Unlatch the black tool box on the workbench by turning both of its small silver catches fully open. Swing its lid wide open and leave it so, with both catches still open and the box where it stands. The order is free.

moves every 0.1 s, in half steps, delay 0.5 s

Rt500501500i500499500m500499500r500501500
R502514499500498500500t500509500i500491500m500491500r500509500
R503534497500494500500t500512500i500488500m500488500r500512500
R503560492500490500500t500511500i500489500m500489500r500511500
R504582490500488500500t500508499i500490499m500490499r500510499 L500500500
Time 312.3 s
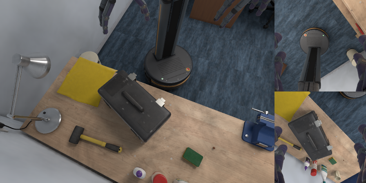C567 R486611374500600500593500536151t522413676i522587676m478587676r478413676e456565474 L605621387500600500407500464151t522588676i522412676m478412676r478588676e685588449

R503596488500486500500t500505500i500489500m500489500r500511500
R506600489500484500500t500505500i500489500m500489500r500511500
R504600490498484501500t500506500i500488500m500488500r500512500
R505600491498484501500t500508500i500496500m500496500r500504500
R505600491500484500500t500508500i500496500m500496500r500504500
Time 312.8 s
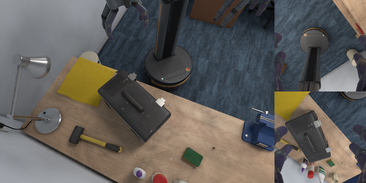C567 R487621373500600500591500541130t522425676i522575676m478575676r478425676e455567474 L605621387500600500407500464151t522588676i522412676m478412676r478588676e685588449

R505602491500484500500t500508500i500497500m500497500r500503500
R504602490498486501500t500499500i500495500m500495500r500505500
R504600490497486499500t500506500i500483499m500483499r500517499
R504596494498484501500t500503500i500499500m500499500r500501500
R503590497498486501500t500508500i500492500m500492500r500508500
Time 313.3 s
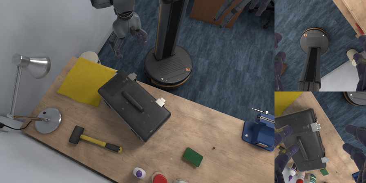C567 R488651370500600501583500556105t522436676i522561676m478561676r478439676e452574468 L605621387500600500407500464151t522588676i522412676m478412676r478588676e685588449

R501574497500490500500t500501500i500507500m500507500r500493500
R499552498500494500500i500505500m500505500r500495500e496524486
R502530499
hold
R501500502498500501500
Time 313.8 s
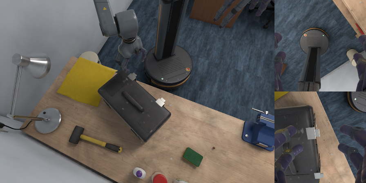C567 R489677368500600500575500566089t522443676i522551676m478551676r478449676e451580462 L605621387500600500407500464151t522588676i522412676m478412676r478588676e685588449

hold
hold
hold
R498516501
R496532502
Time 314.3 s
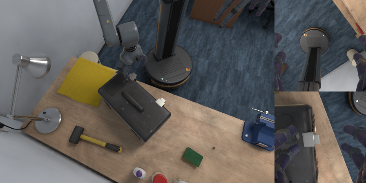C567 R489687367500600500572500569094t522443676i522557676m478557676r478443676e451585459 L605621387500600500407500464151t522588676i522412676m478412676r478588676e685587449

R499534503
R498528501
R500520500
R501514502
hold
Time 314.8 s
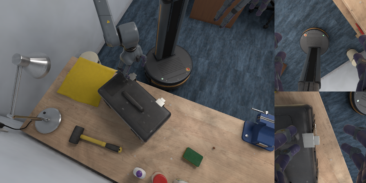C567 R489689367500600500572500569094t522443676i522557676m478557676r478443676e451585459 L605621387500600500407500464151t522588676i522412676m478412676r478588676e685587449

hold
hold
R511504511
R523498523
R534494534r500503501
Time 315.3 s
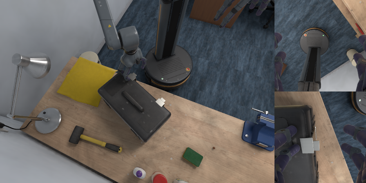C567 R489694367499600499573502569094t522443676i522557676m478557676r478443675e451586457 L605621388500600500407500464151t522588676i522412676m478412676r478588676e685587449

R544492542r500505501
R552504550r500507501
R555518553r500509501
R551536548r500509501
R541546539r500505501
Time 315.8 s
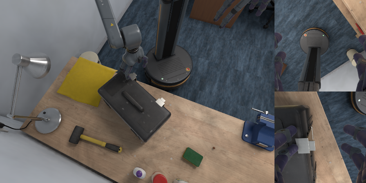C567 R493694371499600499573502569094t522443676i522557676m478557676r478438676e451584459 L604621387500600500407500464151t522588676i522412676m478412676r478588676e685588449

R532546530
R524540525r500500501
R516526517r500497500
R508516509r500496499
R504508505
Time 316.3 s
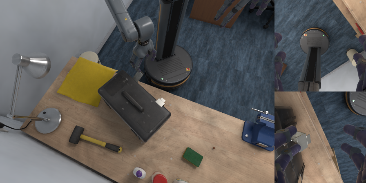C567 R505697383499600499572502569094t522443676i522557676m478557676r478446676e451581460 L605621388500600500407500464151t522588676i522412676m478412676r478588676e685588449

Rr500499499
hold
hold
R500480496
R502460490
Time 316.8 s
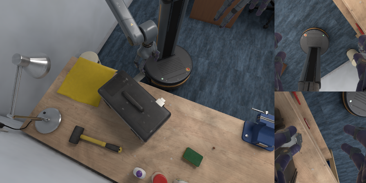C567 R510706388500600500572500569094t522443676i522557676m478557676r478443676e451585457 L605621387500600500407500464151t522588676i522412676m478412676r478588676e685587449

R507442475e497500508
R511436459
R516438435
R518448421
R521460411
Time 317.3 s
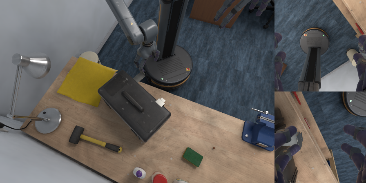C567 R510703387500600500572501569094t522443676i522557676m478557676r478443676e451584457 L605621387500600500407500464151t522588676i522412676m478412676r478588676e685588449

R523472406
R525482405
R526488407
R527498406
R530506402
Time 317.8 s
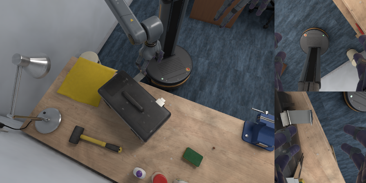C567 R514687371500600500572500569094t522443676i522557676m478557676r478443676e451591453 L605621387500600500407500464151t522588676i522412676m478412676r478588676e685587449

R532518406
R531528413
R527536436
R520540461
R513532484
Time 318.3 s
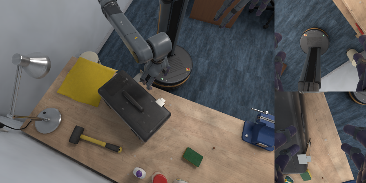C567 R521684342501600501572499569094t522443676i522557676m478557676r478443676e464625430 L605621387500600500407500464151t522588676i522412676m478412676r478588676e685587449

R506520498
R511510511
R522502521
R533498532r500501500
R541496539
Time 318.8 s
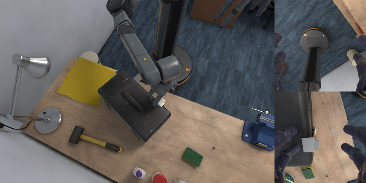C567 R527693327500600501572499569094t522443676i522557676m478557676r478443676e477634420 L605621387500600500407500464151t522588676i522412676m478412676r478588676e685587449

R548506547r500506501
R552518550r500507501
R551536548r500507502
R543546540
R533546532
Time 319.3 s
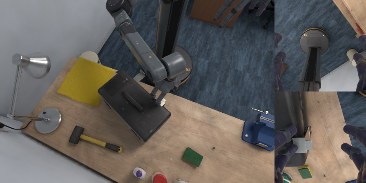C567 R533693332499600499573501569094t522443676i522557676m478557676r478438675e475635421 L605621387500600500407500464151t522588676i522412676m478412676r478588676e685587449

R525540522r500499500
R516532517r500498500
R508518509r500498499
R499496507493500505500r500498499
R491478510487500514500
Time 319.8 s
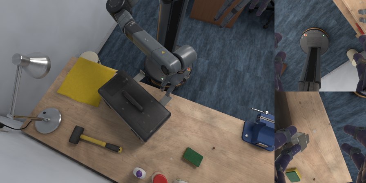C567 R546700344499600499572501569094t522443676i522557676m478557676r478445677e475637423 L605621387500600500407500464151t522588676i522412676m478412676r478588676e685587449

R479466511481500521500r500499500
R466464512476500525500
R453470511474500526500
R442480507475500528500
R435490499475500528500
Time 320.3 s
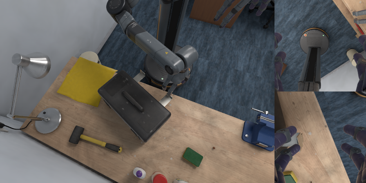C567 R547704348494600495572508569094t522443676i522557676m478557676r478443676e474638424 L605621387500600500407500464151t522588676i522412676m478412676r478588676e685587449

R430500495475500528500
R429512487475500528500
R429518480475500528500
R430520473474500526500
R431524466474500526500
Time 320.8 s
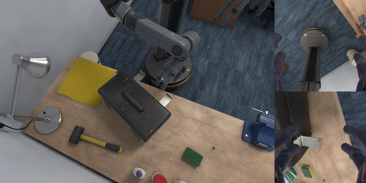C567 R535697349473592474567538564094t522443676i522557676m478557676r478443676e467631428 L605621387500600500407500464151t522588676i522412676m478412676r478588676e685587449

R439522463481500521500
R449516463487500514500
R463510470492500508500
R475504478
R486500488
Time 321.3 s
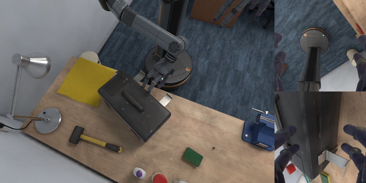C567 R514700343451573453553568551094t522443676i522557676m478557676r478443676e462626433 L605621387500600500407500464151t522588676i522412676m478412676r478588676e685587449

hold
hold
hold
R499488498t500503500r500503500
R500474500t500511500m500499500r500512500
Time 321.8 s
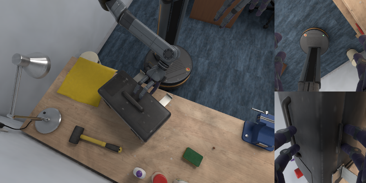C567 R503703335445564447547576544095t522443676i522557676m478558676r478443676e462626434 L605621387500600500407500464151t522588676i522412676m478412676r478588676e685587449

R497462499t500511500i500499500m500499500
R497452497t500511500i500499500m500499500r500512500
R492440492503500497500t500499500i500494500m500494500r500501500
R486434487509500492500t500504499i500483500m500483500r500509499
R478432479517500484500t500512498i500470498m500470498r500520496
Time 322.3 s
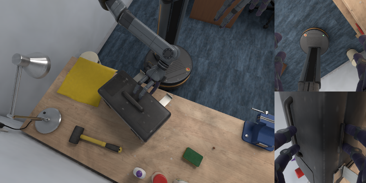C567 R503701334445565447547576545095t522445676i522559676m478559676r478444676e461626434 L605621387500600500407500464151t522588676i522412676m478412676r478588676e685587449

R471430473521500478500t500519496i500465495m500465495r500528493
R464428467520500476500t500514497i500474496m500474496r500521495
R463432464522500475500t500493502i500502501m500502501r500491502
R456436458522500475500t500490502i500504501m500504501r500489502
R451444451523500477500t500490502i500505501m500505501r500488502
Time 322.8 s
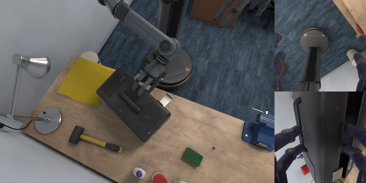C567 R501687332448569450550572548079t522455676i522554676m478554676r478458676e459620436 L605621387500600500407500464151t522588676i522412676m478412676r478588676e685587449

R445456447521500478500t500496501m500503501r500494501
R444470445517500480500t500501500r500501500
R448482448513500486500
R452490453509500492500m500499499
R457496460507500495500i500499500m500498499
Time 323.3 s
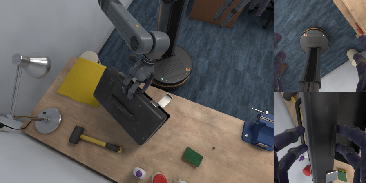C567 R490670323465588467564548561064t522458676i522542676m478542676r478459676e458614436 L605621387500600500407500464151t522588676i522412676m478412676r478588676e685587449

R460498463503500497500i500498500
R460504463m500499500
R457510460
R453516455
R452520453
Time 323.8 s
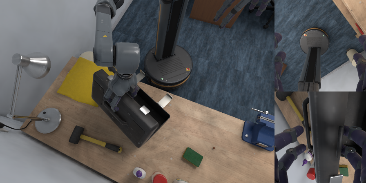C567 R476664309480596481569527567067t522458676i522544676m478543676r478457676e467620425 L604621387500600500407500464151t522588676i522412676m478412676r478588676e685587449

R455526456
R459526459
R464522467497502503500
R474516474t500502500
R485508485
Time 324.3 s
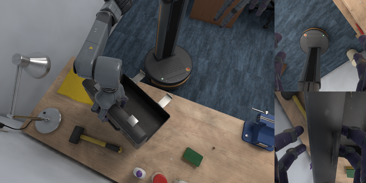C567 R463667297482597483570524567066t522457676i522542676m478542676r478457676e479619413 L605621387500600500407500464151t522588676i522412676m478412676r478588676e685587449

hold
hold
hold
hold
hold
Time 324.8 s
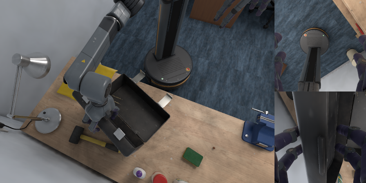C567 R456673289483597483570524567065t522458676i522542676m478542676r478458676e490613405 L605621387500600500407500464151t522588676i522412676m478412676r478588676e685587449

R503484503t500492500i500508500m500508500r500492500
R508468508t500483500i500516500m500516500r500484500
R512450512t500476500i500524500m500524500r500476500
R517436519t500478500i500524500m500524500r500476500
R524424527t500484499
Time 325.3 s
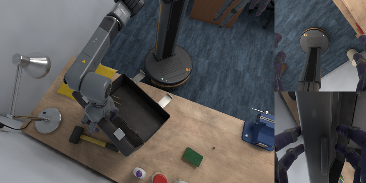C567 R455673289481597482570526567065t522458676i522542676m478542676r478458676e491612405 L605621387500600500407500464151t522588676i522412676m478412676r478588676e685587449

R534418534
R543420540
R550428546t500499500
R555440553t500501501
R559448558
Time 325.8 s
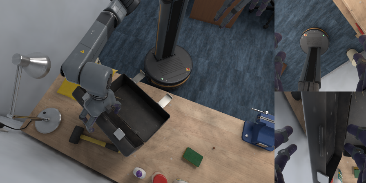C567 R459658293481596481570527566120t522430676i522570677m478570676r478430677e483613409 L605621387500600500407500464151t522588676i522412676m478412676r478588676e685587449

R559460558t500501500
R558470554
R547482545
R536490533
R520496516
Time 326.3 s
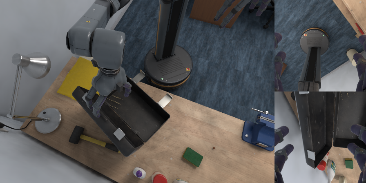C567 R471641304480596481570527566125t522427676i522572676m478572676r478428676e475613416 L605621387500600500407500464151t522588676i522412676m478412676r478588676e685587449

hold
R500500500
hold
hold
hold
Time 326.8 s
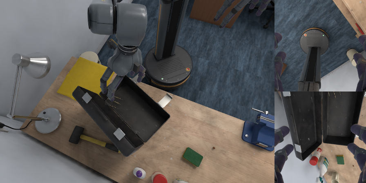C567 R484635316480596481570527566125t522428676i522572676m478572676r478428676e468614422 L605621387500600500407500464151t522588676i522412676m478412676r478588676e685587449

R501498502
hold
R500498500
hold
hold
hold
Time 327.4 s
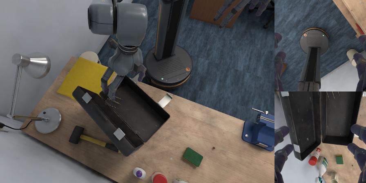C567 R484635316481597482570526567125t522428676i522572676m478572676r478428676e469614422 L605621387500600500407500464151t522588676i522412676m478412676r478588676e685587449

hold
hold
hold
hold
hold
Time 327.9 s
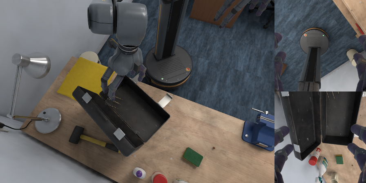C567 R484635316481597482570526567125t522428676i522572676m478572676r478428676e469613422 L605621387500600500407500464151t522588676i522412676m478412676r478588676e685587449

hold
hold
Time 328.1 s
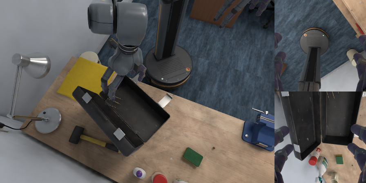C567 R484635316481597482570526567125t522428676i522572676m478572676r478428676e469613422 L605621387500600500407500464151t522588676i522412676m478412676r478588676e685587449

hold
hold
hold
hold
hold
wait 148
done
